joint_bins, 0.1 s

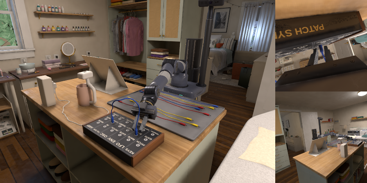R joints -17 84 14 10 19 -10, 908 269 67, 84 31 -44, -34 94 2, 23. Torso joints 459. Base. Camera 1377 697 470, -69 -63 -34, -67 74 -1

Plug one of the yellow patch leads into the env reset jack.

128 111 147 122 144 134 52 128 128 128 128
